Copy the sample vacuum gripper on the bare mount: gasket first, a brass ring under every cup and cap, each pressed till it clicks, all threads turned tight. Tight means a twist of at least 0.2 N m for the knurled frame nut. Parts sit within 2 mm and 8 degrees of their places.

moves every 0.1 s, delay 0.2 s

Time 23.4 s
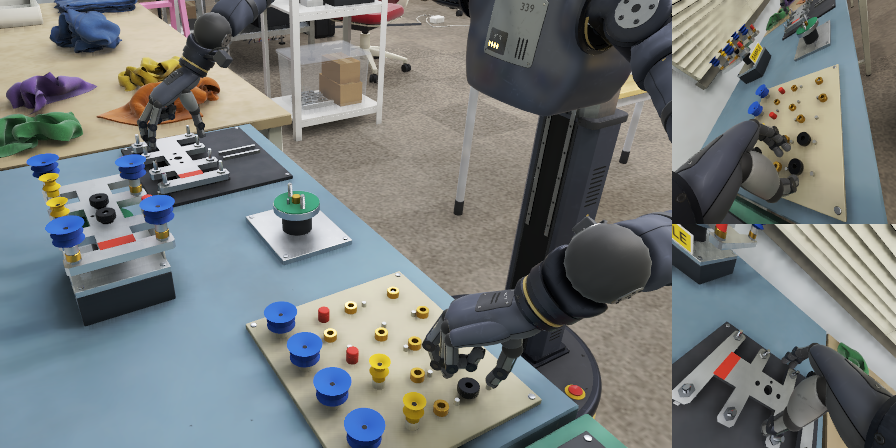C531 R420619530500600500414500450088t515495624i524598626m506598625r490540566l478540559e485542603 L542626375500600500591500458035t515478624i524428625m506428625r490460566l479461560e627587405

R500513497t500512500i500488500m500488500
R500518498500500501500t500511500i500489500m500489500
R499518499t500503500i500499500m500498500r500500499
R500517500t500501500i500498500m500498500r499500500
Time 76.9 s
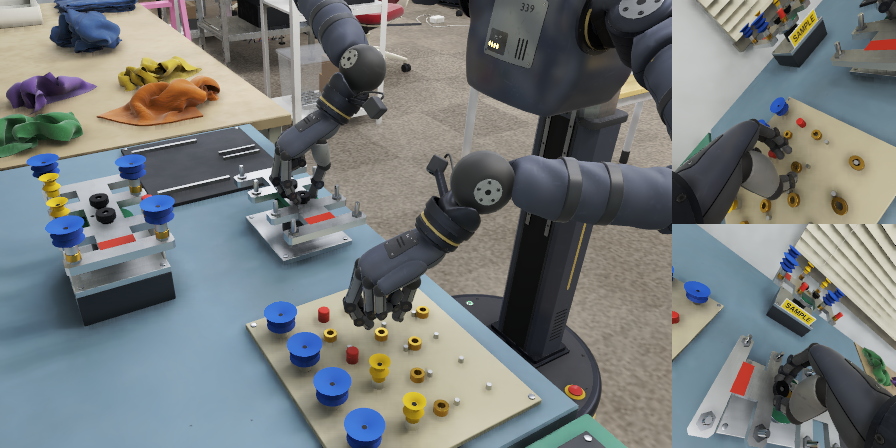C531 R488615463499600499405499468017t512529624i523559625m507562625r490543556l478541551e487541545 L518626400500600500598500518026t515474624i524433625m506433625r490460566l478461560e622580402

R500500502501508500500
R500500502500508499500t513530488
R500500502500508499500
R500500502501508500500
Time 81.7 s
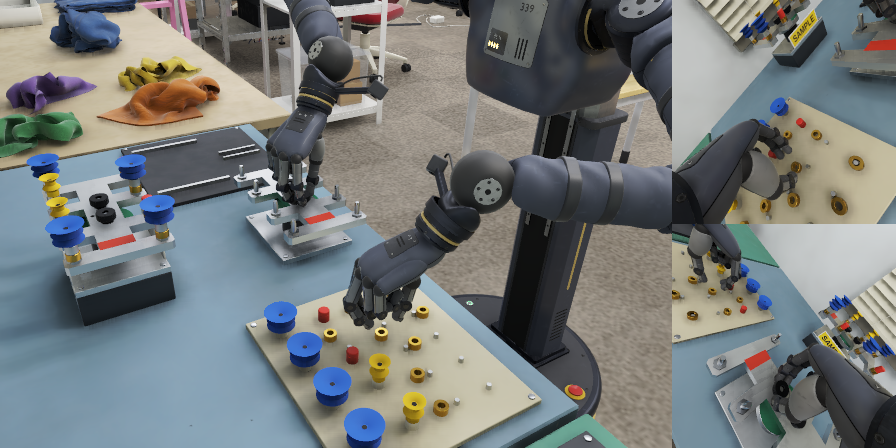C531 R488615463500600500446500416018t515528624i524560625m506562626r490540565l478539558e483540558 L518625400500600500598500518026t515474624i524433625m506433625r490460566l478461560e622580402

Rl500501498
R500500500500501500500r500500497l500500498
R500499500500507500500l500500498
R500499500500513500500r500501497l500501498
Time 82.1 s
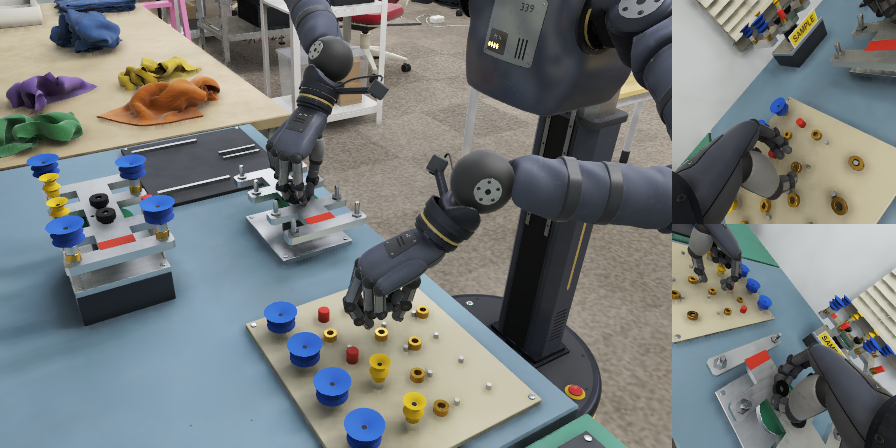C531 R488615463500600500446500416017t515529624i524559625m506562626r490540561l479540555e483540558 L518625400500600500598500518026t515474624i524433625m506433625r490460566l478461560e622580402

R500500500500517500500
R500500500500517500500t504527490i497488495m500486493r500501498l500501498e504497487
R499499501500514500500t506530489i497487495m499484493r500501498
R499499501501510500500t509533486i497486494m499482491
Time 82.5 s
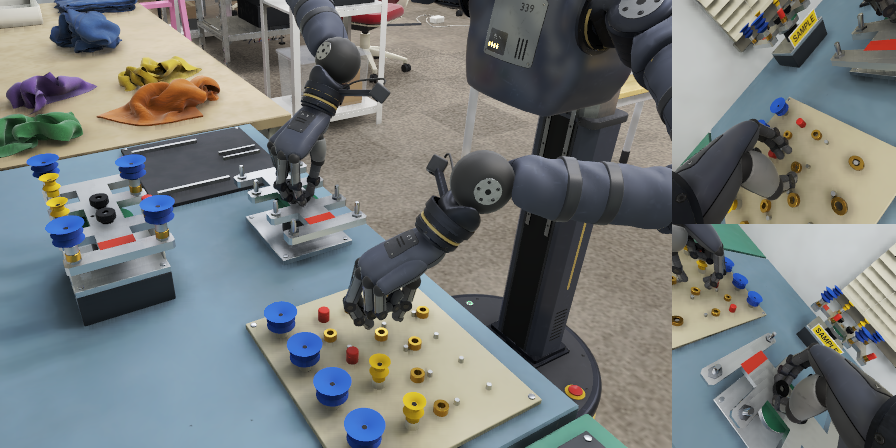C531 R488615463500600500433500426017t513529624i525559625m506562626r490541558l479541553e484541556 L518626400500600500598500518026t515474624i524433625m506433625r490460566l478461560e622580402

R499500501501507500500t510532487m499481491r499501499
R499499501500507500500r499502499
R499499501500507500500t511533487
R499500501500507500500
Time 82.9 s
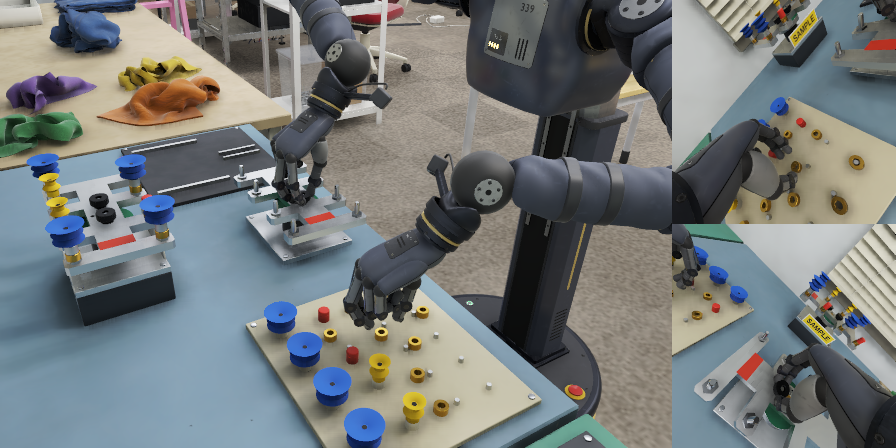C531 R488615463501600500422501437016t511529624i525558625m507563626r490542556l478542551e485540552 L518626400500600500598500518026t515474624i524433625m506433625r490460566l478461560e622580402

R499500501500507500500
R499499502500507500500
R499499502500507500500
R499500502501507500500
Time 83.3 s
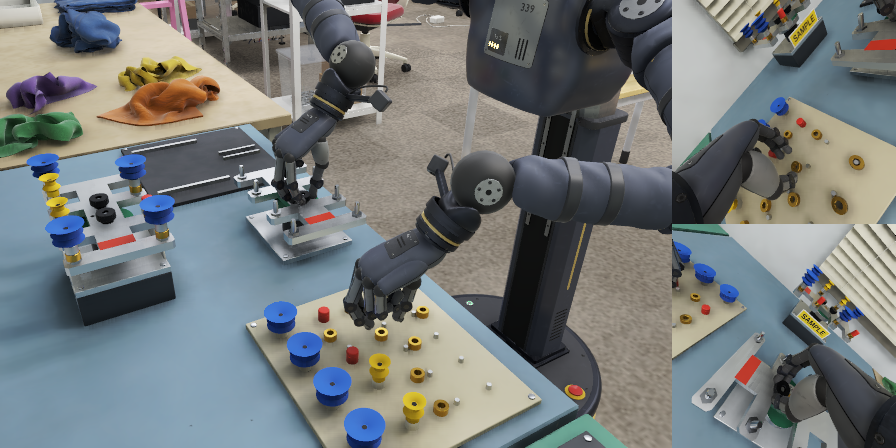C531 R488615463500600500416500445015t515530624i525557624m508563626r490543556l478542551e485540550 L518626400500600500598500518026t515474624i524433625m506433625r490460566l478461560e622580402

R499500502501507500500m497479490
R498499502500508500500
R498500502500508500500
R498500503500507500500t509532487i496489496
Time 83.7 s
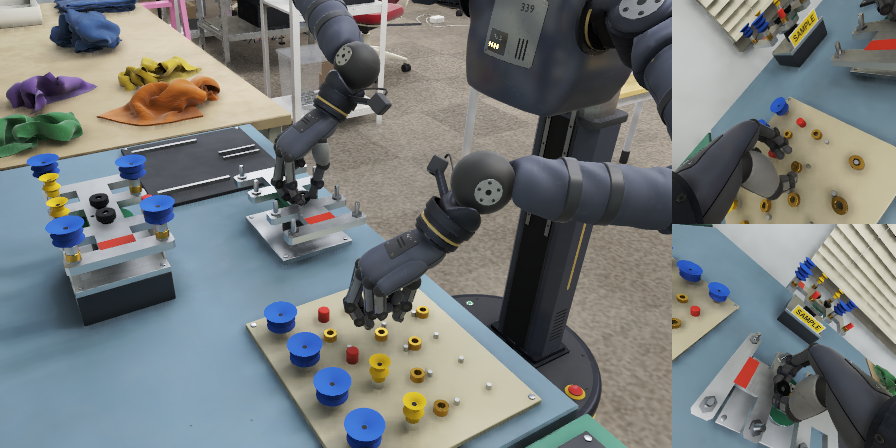C531 R489615463500600500412500453015t514530624i525556624m508564626r490543556l478542551e486540548 L518626400500600500598500518026t515474624i524433625m506433625r490460566l478461560e622580402

R498499503500507500500
R498500503501508500500
R498500504501508500500t511532486m498478489
R498500506501508500500t500526489i498488496m498475488
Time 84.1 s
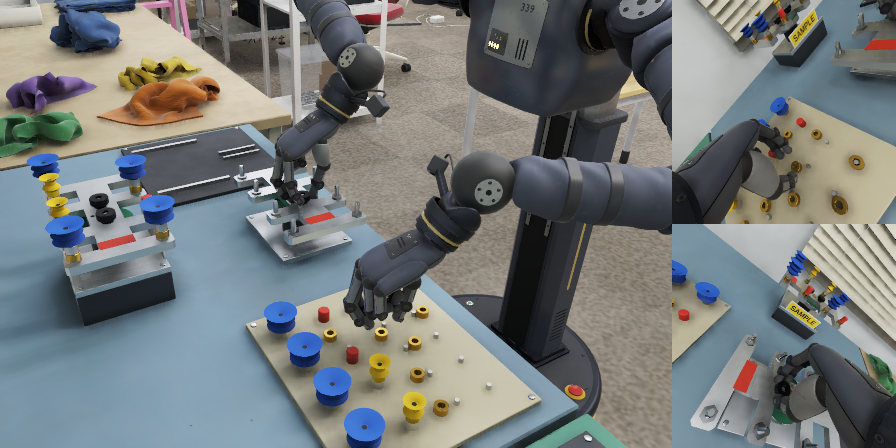C531 R489615462500600499408500462015t512530624i524556625m507564626r490543556l478542551e487541545 L518626400500600500598500518026t515474624i524433625m506433625r490460566l478461560e622580402

R501500507501507500500t494513494i498488495m499481492
R502500507501507500500
R503500506501507500500t493515493i497486494m498481491
R503500507501507499500t493516492
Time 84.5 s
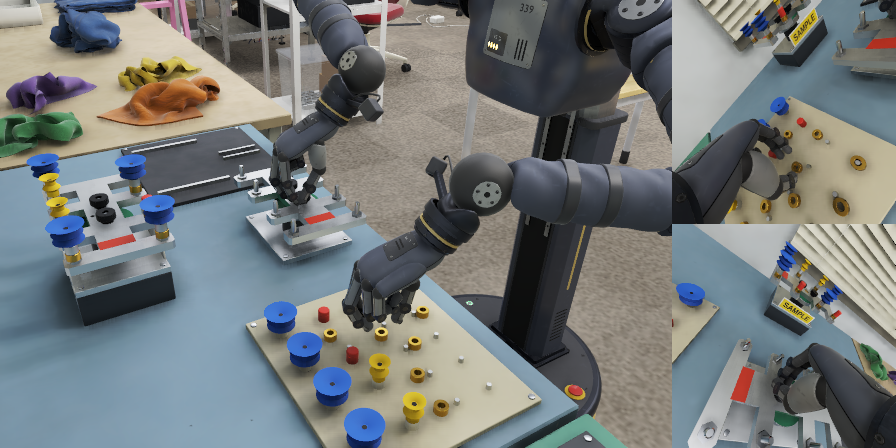C531 R487615462500600500404500472000t526548619i523554625m507559626r490543556l478542551e488541543 L518626399500600501598500518026t515474624i524433625m506433625r490460566l478461560e622580402

R503500507500507499500i498485494
R503501507501507499500
R504501507501507499500
R504501506501506500500
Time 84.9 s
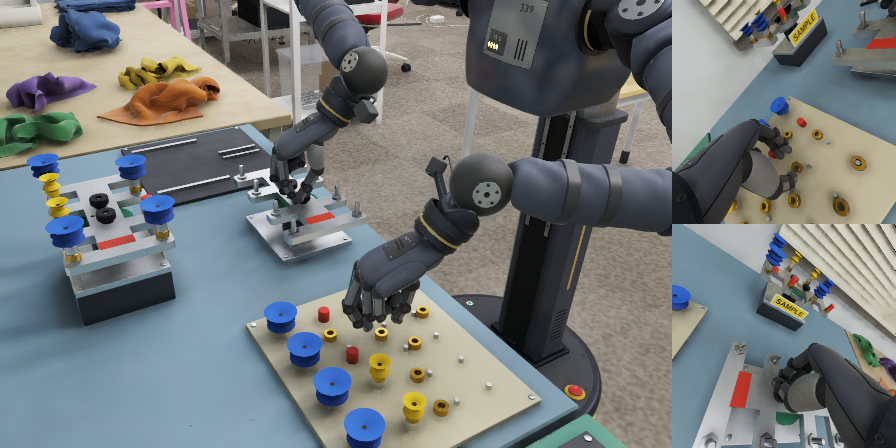C531 R487615462500600499402500482000t526550619i521553625m500557625r490543556l478542551e489541541 L517626399500600501598500518026t515474624i524433625m506433625r490460566l478461560e622580402

R505501505501504500500t492514493i498485493m505484492
hold
Ri497484493
Rt491515493
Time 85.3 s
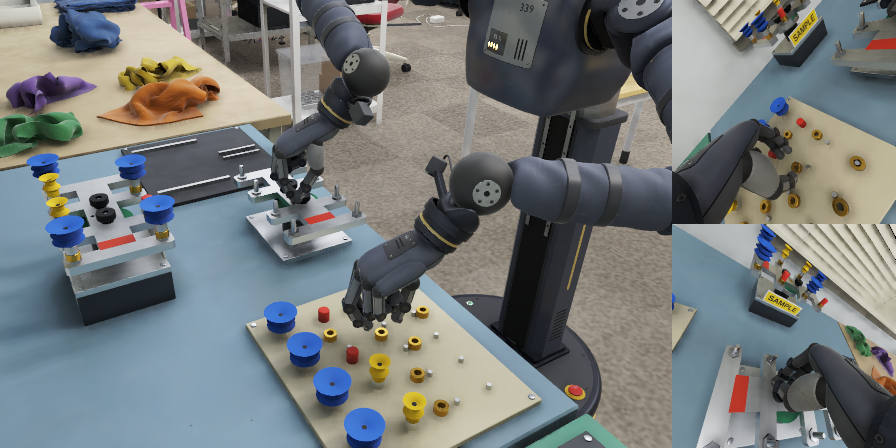C531 R487615462499600500400499491000t528550618i523554625m501555625r490543556l478542551e490542539 L518626399500600501598500518026t515474624i524433625m506433625r490460566l478461560e622580402

Rt493514493
R506501504t492504498i499491496m504491495r500499502l500499501
Rt491485504i501506499m505505498r500498506l500499503
R507500504t490472506i501516501m502514500r501497507l501497506
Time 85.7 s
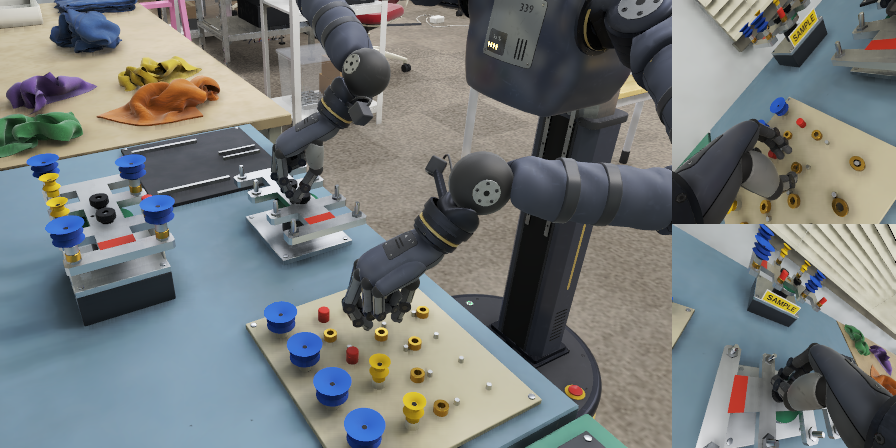C531 R487615462499600500400499491000t529551619i522555626m501555625r490543556l478542551e490542539 L518626400500600501598500518026t515474624i524433625m506433625r490460566l478461560e622580402

R506499504500498499500t488468507i501514500m501516500r500498507l501498507
R503499508501488499500t486464507i500510500m501512501
R497502513501477499500t484471503m501504500r500500502
R492500513500471499500t492494500r500500502
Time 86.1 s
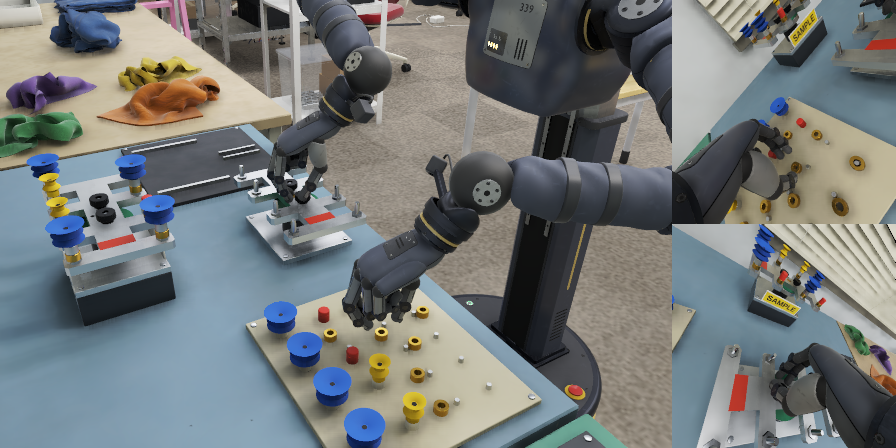C531 R488614463499600499400499491016t527537621i524568626m505568625r490540563l479539557e490541539 L518626400500600500598500518026t515474624i524433625m506433625r490460566l478461560e622580402

R492500512500471499500t499505500
R494500511500471500500t502509500
R494500512500471500500t503506500
R493500512499472500500
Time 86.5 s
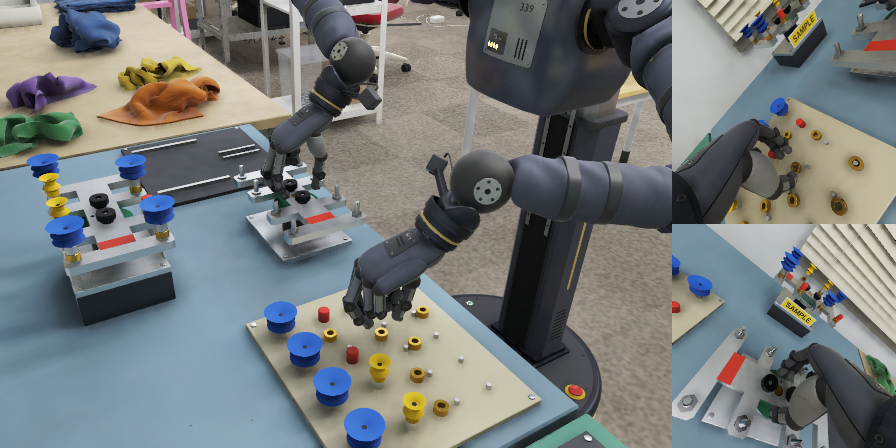C531 R485614468500600500411501454041t512516625i523572625m506572625r490540566l479539559e485539553 L518626400500600500598500518026t515474624i524433625m506433625r490460566l478461560e622580402

R493499511499472499500t501501500
R496499508500471499500
R498500503500471500500
R500500500500472500500
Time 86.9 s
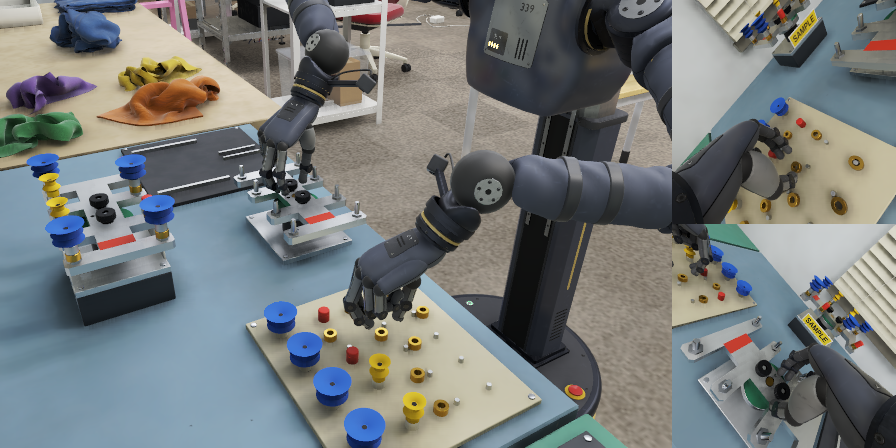C531 R483614473500600500439500421036t515521625i523572625m506572625r490540566l479539559e482539567 L518625400500600500598500518026t515474624i524433625m506433625r490460566l478461560e622580402

R500500500500474500500
R499500500499483500500
hold
hold
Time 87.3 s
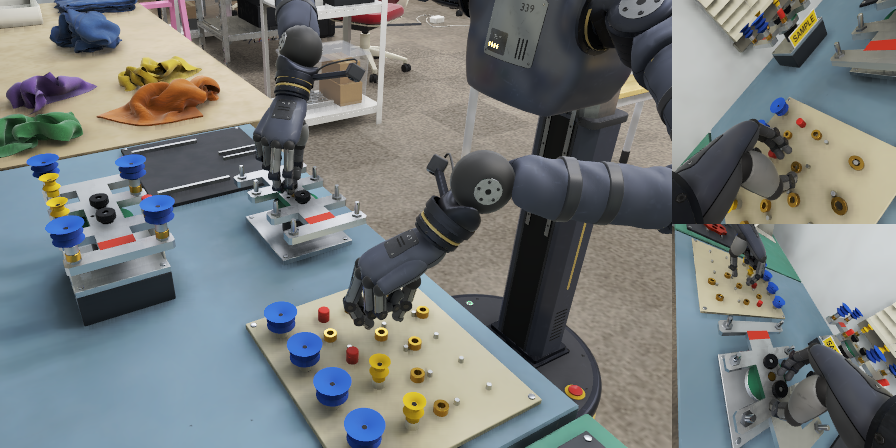C531 R483614474500600501476501403036t515521625i523572625m506572625r490540566l479539559e481537572 L518626400500600500598500518026t515474624i524433625m506433625r490460566l478461560e622580402

hold
R501501500t500505500i500496500m500496500
R501503500501500500500i500495500m500495500
Rt500505500i500495500m500495500
